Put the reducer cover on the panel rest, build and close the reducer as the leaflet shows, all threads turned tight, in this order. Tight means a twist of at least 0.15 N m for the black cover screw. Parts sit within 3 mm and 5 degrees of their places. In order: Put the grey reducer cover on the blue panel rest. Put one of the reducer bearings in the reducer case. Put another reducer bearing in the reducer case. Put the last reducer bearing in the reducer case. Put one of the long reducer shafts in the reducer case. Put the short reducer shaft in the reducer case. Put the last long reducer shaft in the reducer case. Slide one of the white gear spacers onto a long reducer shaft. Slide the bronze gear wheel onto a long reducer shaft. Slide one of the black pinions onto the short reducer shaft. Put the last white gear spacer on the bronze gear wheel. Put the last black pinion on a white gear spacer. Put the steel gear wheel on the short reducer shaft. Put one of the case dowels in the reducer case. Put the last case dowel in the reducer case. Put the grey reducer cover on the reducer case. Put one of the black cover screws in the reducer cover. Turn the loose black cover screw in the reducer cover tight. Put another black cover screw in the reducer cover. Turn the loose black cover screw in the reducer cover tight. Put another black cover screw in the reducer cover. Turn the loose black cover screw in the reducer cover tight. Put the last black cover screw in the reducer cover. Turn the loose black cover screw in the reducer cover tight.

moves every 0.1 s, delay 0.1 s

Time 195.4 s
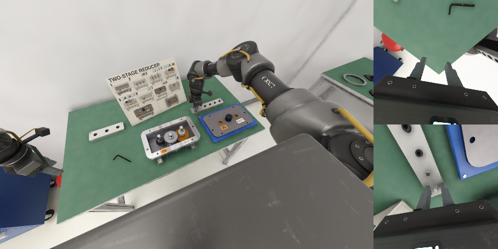C556 R512661392500600500525500403024e548557354 L374621281501600500581500442047e346529232

hold
hold
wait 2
R501496500
R501492500
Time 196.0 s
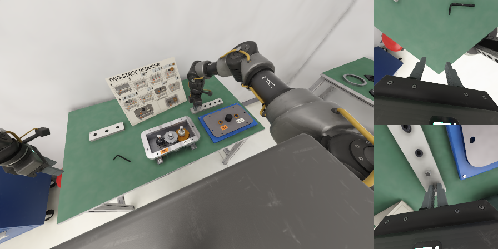C556 R512661392501600500525500403009e548557354 L374621281501600500581500442047e346529232

R500485500
R500478499
R498471497
R495468494
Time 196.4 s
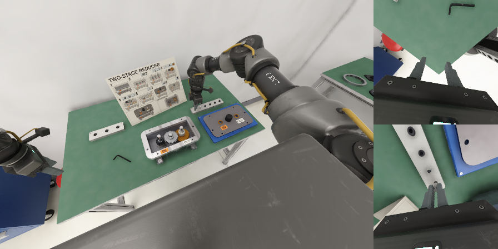C556 R512654392501600501525501403009e550553354 L374621281501600500581500442047e346529232

R490468487
R484470479
R476475470
R470479462e493483499
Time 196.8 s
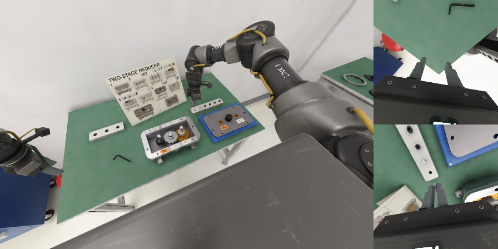C556 R507641385500600501525501403009e552544355 L374621281501600500581500442047e346529232

R465484456e485486498
R461486452e478488497
R461488450
R460487451
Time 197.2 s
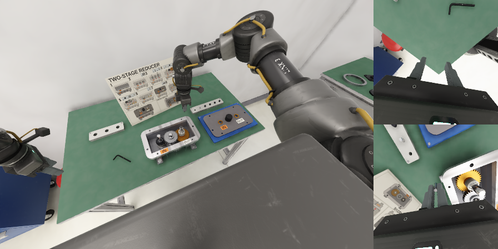C556 R492635367500600501525501403009e547538354 L374620281501600500581500442047e346529232

R461488451
R461488449
R461487450
R460487450e458486485
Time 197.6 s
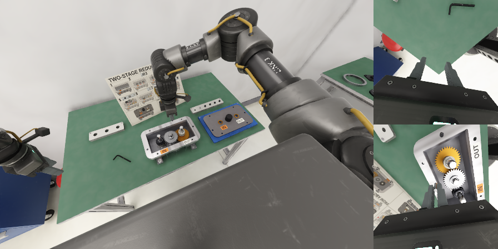C556 R477629347501600501525501403009e534536351 L374620281501600500581500442047e346529232

R460487450e454480480
R461488451e455484478
R464492454e460494479
R467497458e462502479
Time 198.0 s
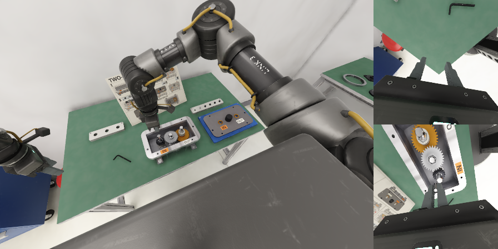C556 R460625327501600501525501403009e515531344 L374621281501600500581500442047e346529233

R473505466e469506482
R480511474
R487516483
R493518490500500501500
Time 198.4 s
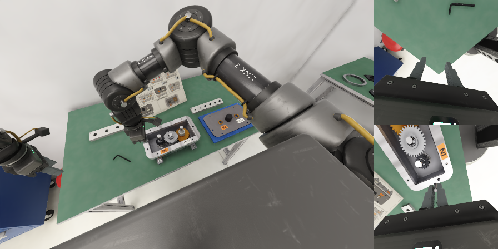C556 R450627313501600500525500403009e502532336 L374620281501600500581500442047e346529232

R497516496
R499511499
R500506500
hold
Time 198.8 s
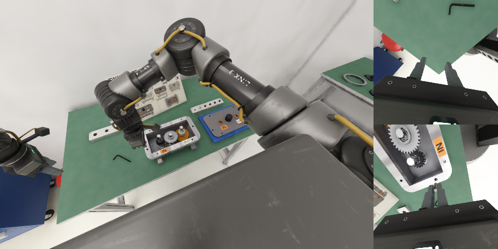C556 R448633311500600500525500403009e499537334 L374620281501600500581500442047e346529232

hold
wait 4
R500504500
R500508500
R501513500
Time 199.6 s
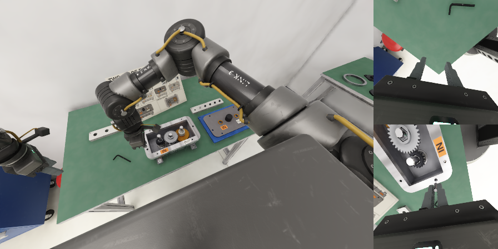C556 R449633312500600500525500403009e499538335 L374620281501600500581500442047e346529232

R501516500
R501517500
R500514500
R500512500
